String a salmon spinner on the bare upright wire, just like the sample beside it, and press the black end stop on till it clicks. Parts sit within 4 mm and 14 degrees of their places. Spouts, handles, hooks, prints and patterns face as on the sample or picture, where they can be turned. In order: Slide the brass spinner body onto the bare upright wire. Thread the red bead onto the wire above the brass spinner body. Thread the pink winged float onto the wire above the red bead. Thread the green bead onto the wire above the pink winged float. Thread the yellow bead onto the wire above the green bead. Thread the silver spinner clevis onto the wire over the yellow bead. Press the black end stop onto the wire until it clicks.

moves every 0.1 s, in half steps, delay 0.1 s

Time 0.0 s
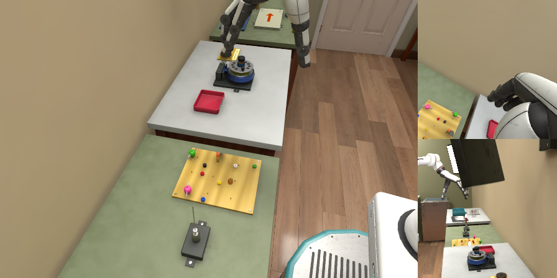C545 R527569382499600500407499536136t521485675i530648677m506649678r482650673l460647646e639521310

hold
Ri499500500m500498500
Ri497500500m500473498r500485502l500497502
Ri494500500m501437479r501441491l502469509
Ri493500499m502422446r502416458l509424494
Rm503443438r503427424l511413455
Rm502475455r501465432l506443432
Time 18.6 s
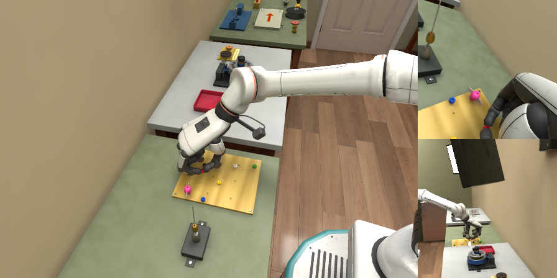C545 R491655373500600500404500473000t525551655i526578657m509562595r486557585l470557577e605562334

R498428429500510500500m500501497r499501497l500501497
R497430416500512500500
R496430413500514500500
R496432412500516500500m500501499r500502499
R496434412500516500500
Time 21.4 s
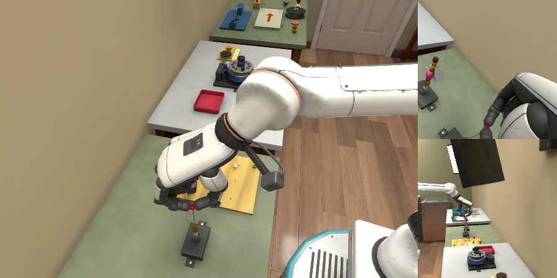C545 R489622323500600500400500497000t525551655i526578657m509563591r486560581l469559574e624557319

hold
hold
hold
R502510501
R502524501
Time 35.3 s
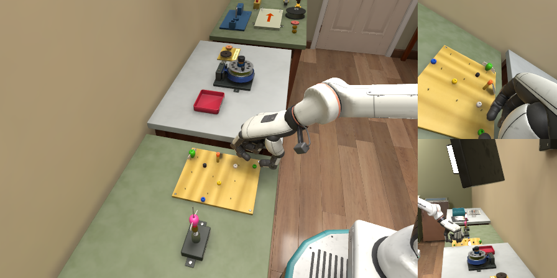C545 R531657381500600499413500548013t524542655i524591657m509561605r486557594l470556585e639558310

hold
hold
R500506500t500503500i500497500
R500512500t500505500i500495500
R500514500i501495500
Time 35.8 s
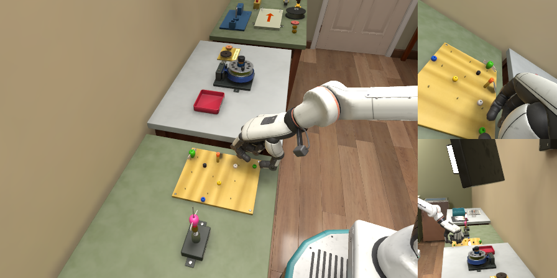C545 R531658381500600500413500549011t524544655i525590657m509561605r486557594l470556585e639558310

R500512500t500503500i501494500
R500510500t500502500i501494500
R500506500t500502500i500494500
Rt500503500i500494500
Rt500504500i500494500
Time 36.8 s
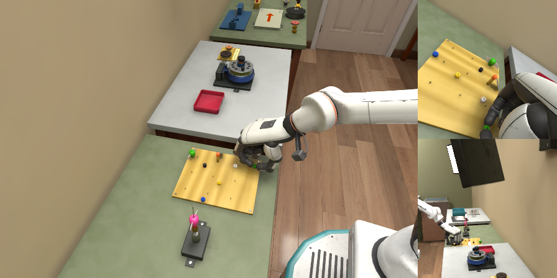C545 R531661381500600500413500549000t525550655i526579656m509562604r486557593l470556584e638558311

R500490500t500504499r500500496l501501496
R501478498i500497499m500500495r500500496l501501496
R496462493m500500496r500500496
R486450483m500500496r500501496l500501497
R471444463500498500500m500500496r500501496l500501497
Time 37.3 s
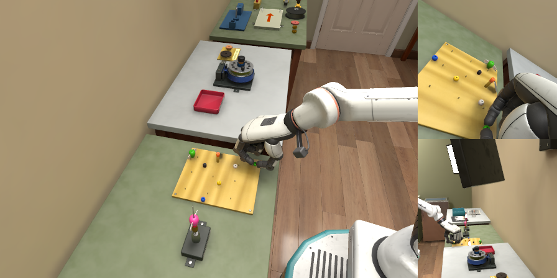C545 R530655380500600500413500549000t524551654i526578657m509562597r486557587l470557578e641559309

R458444444498496499500
R450446434500494500500t501504499i501496499m500501497r499501497l500501498
R448450429500494500500
R446450426498494499500
R446452428498492499500m500501499r500502499
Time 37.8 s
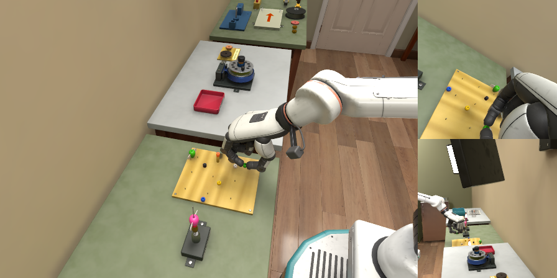C545 R520642365500600501411500546000t524551655i526578657m509562592r486558583l469558575e643559311

R444452426498492499500
R444452426498492501500
R446452426498492501500
R446452426498492501500
R446450426498492501500
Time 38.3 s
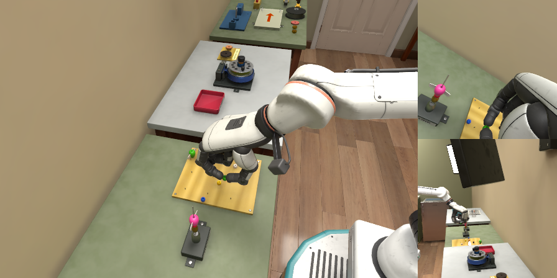C545 R505629345501600501408500540000t524551655i526578657m509563591r486560582l469558574e638558316

R446452428498494501500
R450462434499496502500
R458476442499496502500
R473496463
R488512482
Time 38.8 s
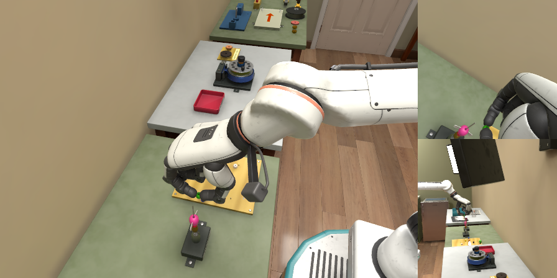C545 R491618326500600501406500535000t524551655i526578657m509563591r486560582l469558574e627557318

R497512495
hold
hold
hold
hold
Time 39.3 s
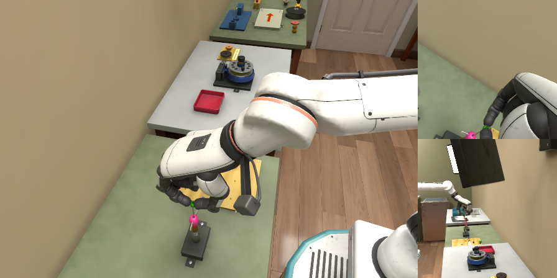C545 R489620324500600500406500535000t524551655i526578657m509563591r486560582l469558574e626557318

R499502502
R498504501
R499508502
R502508501
R502508501
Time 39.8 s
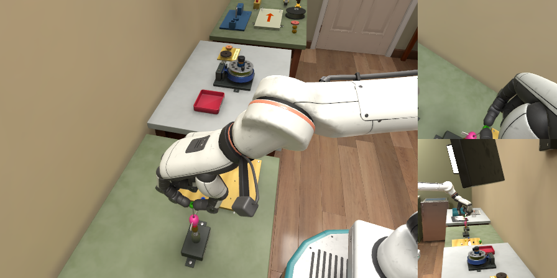C545 R489621324500600500406500535000t524551655i526578657m509563591r486560582l469558574e625557318

hold
hold
hold
R502506501
R502518501
R502528501
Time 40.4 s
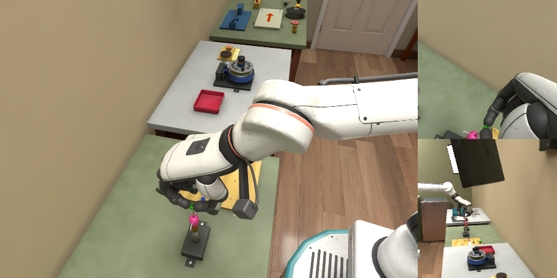C545 R489623324500600500406500535000t524551655i526578657m509563591r486560582l469558574e625557318

R501532502
R501526502
R504518501
R502508501500500500500
hold
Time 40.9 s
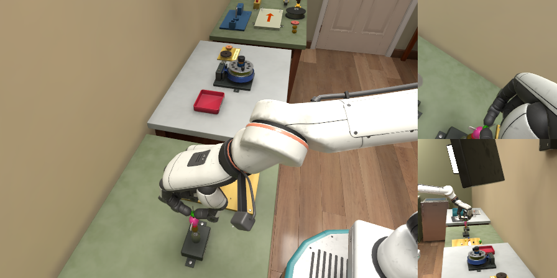C545 R489630324500600500406500535000t524551655i526578657m509563591r486560582l469558574e625557318

hold
hold
R502500501t501502499i500498499
R502502501t501500500i500499500
R502502501t500499500i500501500
Rt500498500i500502500
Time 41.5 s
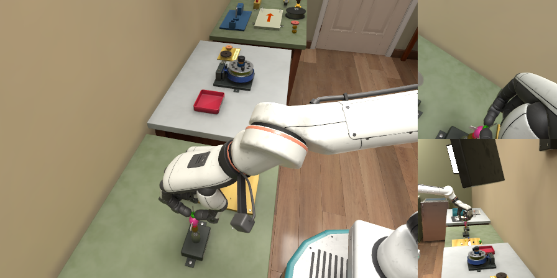C545 R489631324500600500406500535000t525550655i526578658m509563591r486560582l469558574e625557318

Rt500498500i500503500
R502494501t500497500i500503500
R502484501t500492499i499510499m500499505r500498503l500498503
R503470505t500494500m500499508r500496505l501497504
R506460516t500497500m500498510r500496506l501497505
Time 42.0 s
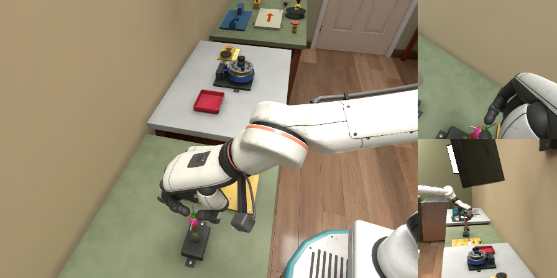C545 R489629324500600500406500535009t525544655i526586657m509563594r486559583l469557576e625557318

R512458531i499502500m500500508r500499507l501498504
R520490554500498500500m500500506r500501505l500500502
R527530572498496499500r500501505l501500503
R529554579498494499500
R529558579500494500500l501500503
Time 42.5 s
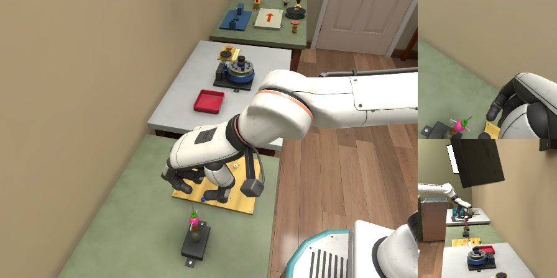C545 R493628337500600499405500532012t525543655i525590657m509562605r486557592l470555582e629557318

R530558575502494501500m500500501
R530560575502494501500l500501502
R528562575500494500500
R527564572500494500500
R524560561502496501500
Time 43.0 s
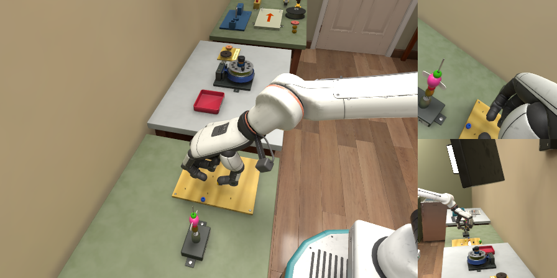C545 R500643355500600499404501527012t525543655i525590657m509562605r486557593l470556585e628557318

R520556547502498501500
R511544526
R504532509
R502516501
hold
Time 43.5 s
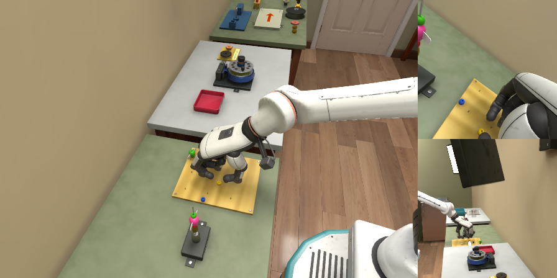C545 R504657366500600499403500525012t525543655i525590657m509562605r486557593l470556585e624557321

hold
R502498501
Rt499503500i500497500
R502504501t500505500i501495500
R502510499i501495500
R501514498t500504500i500495500
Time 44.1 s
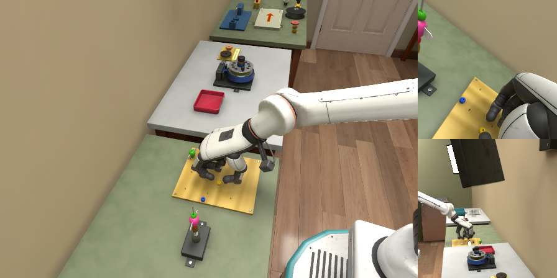C545 R504658366500600500403500525007t524546655i525587657m509562605r486557593l470556585e624557321

R500514500i500495500
R502510501t500502500i501495500
R502504501t500503500i501494500
R500500500t500504500i501494500
Rt500504500i500494500
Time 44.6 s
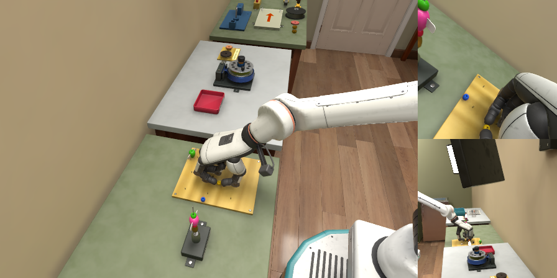C545 R504661366500600500403500525000t524550655i526580657m509562605r486557593l470556585e623558321

Rt500501499i500498499
R502500501t501503497i501497497m500500496r500501497l500500497
Ri501497497m500499495r500500496l501500496
Rt501505498i501495498r500500496
R500496500m500500495r500500496l501501496
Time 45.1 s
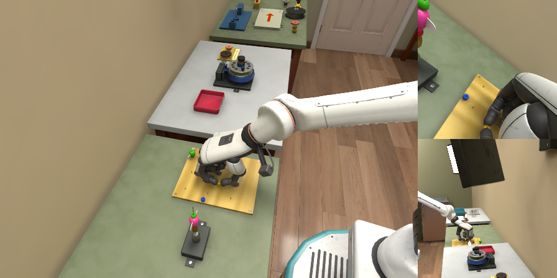C545 R504661366500600500403500525000t525551654i527578657m509562602r486557591l470556582e623558321

R500488500m500500495r500500496
R501478498i500496498r499500496l500501497
R500462494m500500496r499501496l500501497
R496448484
R488436463m500501497r500501497l500501497
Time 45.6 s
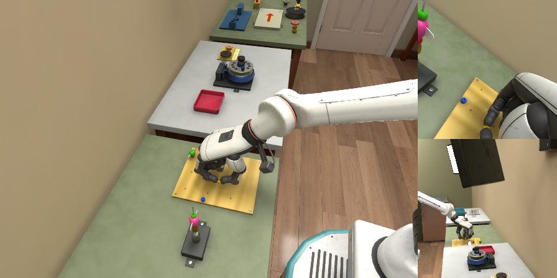C545 R504656365500600500403500525000t525551655i526578657m509561596r486557585l470557577e625557320

R479428442
R476430431m500502498r500502498
R475430426
R473432426
R473432426
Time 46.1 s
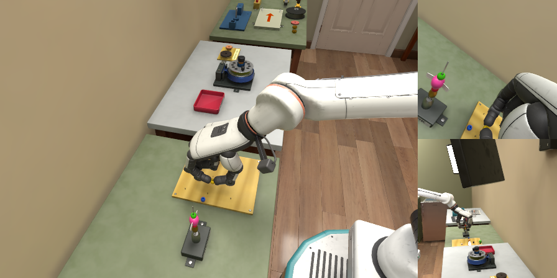C545 R498636348500600500403500525000t525551655i526578657m509563592r486559582l469558574e630557318

R475434426
R473434426
R474444430
R478458438
R487484459
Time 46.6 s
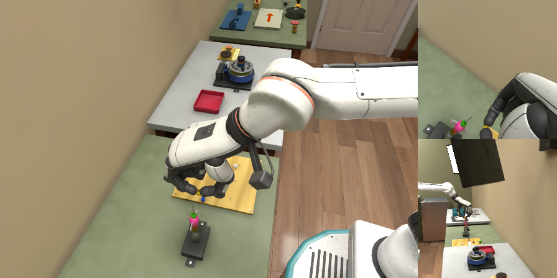C545 R491621330500600500403500525000t525551655i526578657m509563592r486559582l469558574e628557318

R493506479
R498512493
hold
hold
hold
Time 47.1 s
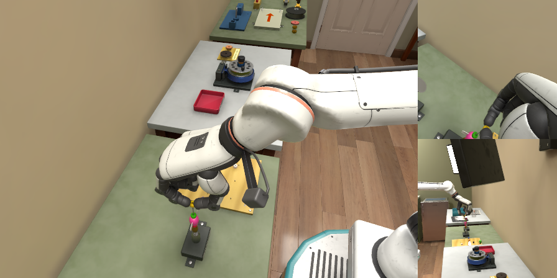C545 R489620323500600500403500525000t525551655i526578657m509563592r486559582l469558574e626557318

hold
R501502502
R499506502
R499508502
R502510501
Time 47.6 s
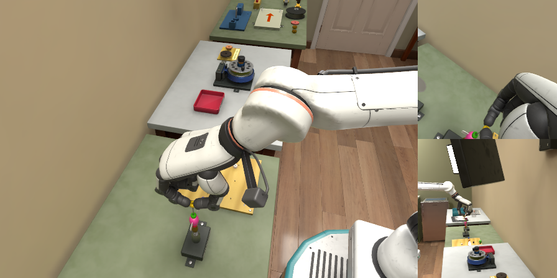C545 R489621324500600500403500524000t525551655i526578657m509563592r486559582l469558574e625557318

R502510501
R502510501
R502508501
R502508501
R502508501
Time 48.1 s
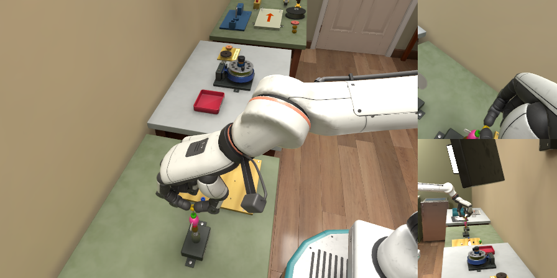C545 R489624324500600500403500525000t525551655i526578657m509563592r486559582l469558574e625557318

R502510501
R502510501
R502510501
R502508501
R502506501
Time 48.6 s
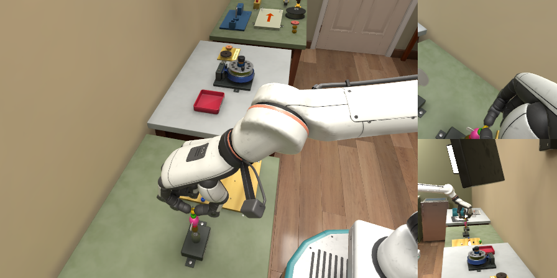C545 R489627324500600500403500524000t525551655i526578657m509563592r486559582l469558574e625557318

hold
hold
hold
R501500502t500502499i501498498
R501502502t500500501i500499500
R502502501t500499500i500501500
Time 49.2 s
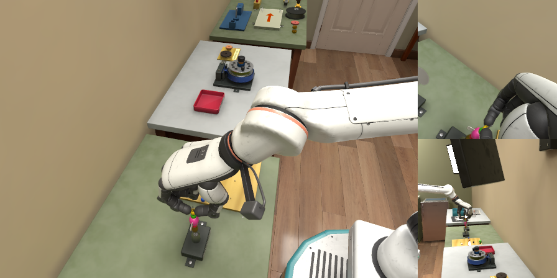C545 R489628324500600500403500525000t525551655i526578657m509563592r486559582l469558574e625557318

R502502501t500498500i499502500
R502498501t500498499i500503499
R502494501t500497500
R500482500t500492500i499510500m500498504r500499503l501498503
R501470504t500494500m500499508r500500505l501497504
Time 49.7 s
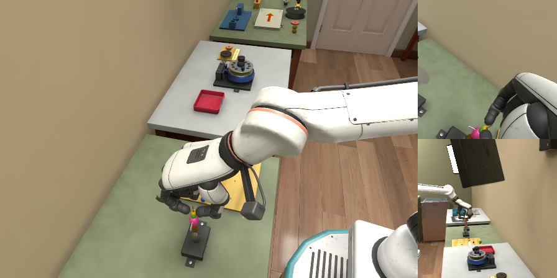C545 R489627324500600500403500525004t525548655i526581657m509563592r486559582l469558574e625557318

R506464523t500497500i499507500m500499510r500499505l501498508
R512466545m500500508
R519490570m499500506r500500503l500501504
R523516588r500500503l500500503
R523532594
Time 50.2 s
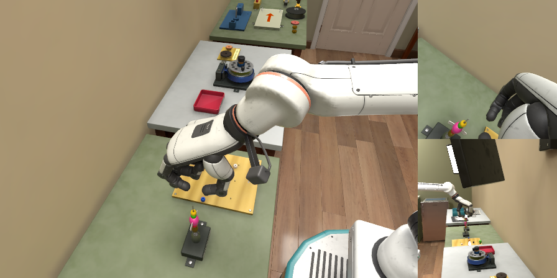C545 R492622335500600500403500524011t524543655i525590657m509562604r486559588l470556583e627557319

R525538595m500500501r500500503
R525540593r500500503
R525540595
R523538594r500499502
R524538592
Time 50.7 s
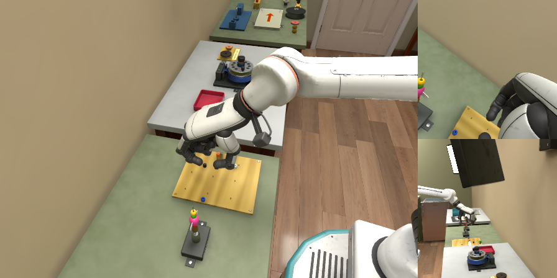C545 R498634364500600499403500524011t524543655i525590657m509561605r486558593l469555585e625557320

R524540590
R522544590
R519548578
R516546559
R511538534
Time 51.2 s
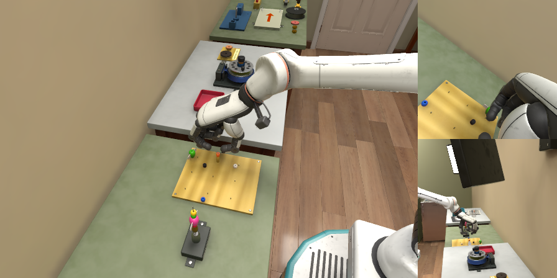C545 R503646385500600499403500524011t524543655i525590657m509561605r486557594l470555585e619558326

R504530514
R501516502
hold
hold
hold
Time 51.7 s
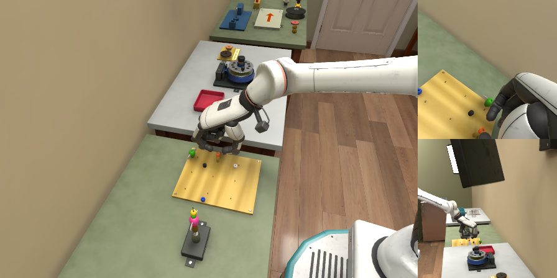C545 R503650388500600500403500525011t524543655i525590657m509561605r486557594l470555585e617558327

hold
R501498498
hold
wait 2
R501508498t500505500i500495500
R501516498
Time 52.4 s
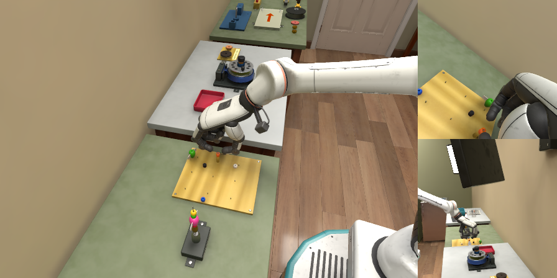C545 R503650387500600500403500525011t524543655i525590657m509561605r486557594l470555585e618558326

R502520499i501495500
R502518501t500503500i501494500
R502512501i501494500
R500506500t500502500i500494500
Rt500503500i500494500
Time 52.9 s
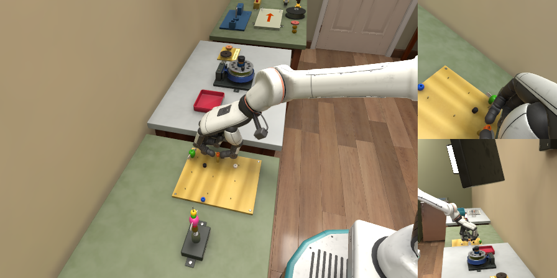C545 R503655387500600500403500525001t525549655i526582657m509561605r486557594l470555585e616559327

Rt500500499i501494500
Ri501497499
R502500499t500502499i500498498m500500499r500500499l501500499
Rt500504498i500497497m500500495r500500496l501501496
hold
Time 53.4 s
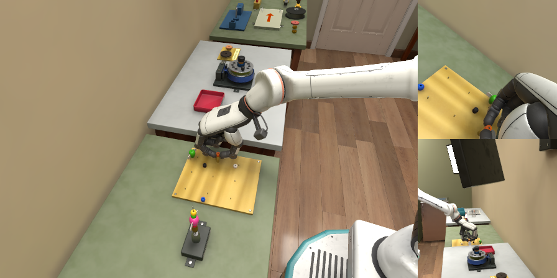C545 R503655387500600500403500525000t524549654i527578657m509561605r486557593l470555584e616559327

R502496501t501504499i501496498m500500495r500500496l501501496
R502490501m500500495r500500496l501501497
R502482501r499500496l500501497
R500474500m500500496r499501496l500500497
R501468498m500500496r500501496l500501497
